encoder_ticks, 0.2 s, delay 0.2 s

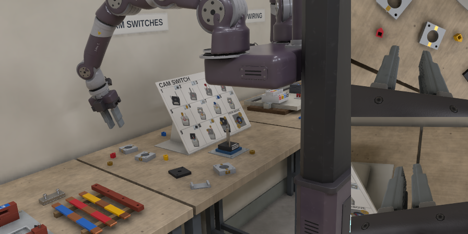R joints 53 60 5 103 102 44 15, 454 -459 200, 72 18 -67, 25 -97 1, 13. L joints 14 65 15 65 26 46 80, 531 230 143, -4 -33 -94, -91 -37 17, 31. Torso joints 919. Base. Camera -498 920 466, 70 -67 -25, -71 -70 -8
2654,2726,2109,3219,3204,2553,2222,13,2205,2784,2217,2787,2346,2569,2953,31,919,0,0,2048

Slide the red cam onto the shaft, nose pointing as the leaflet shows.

2654,2727,2109,3218,3203,2554,2222,12,2107,2967,2152,2622,2076,2503,3216,31,919,0,0,2048
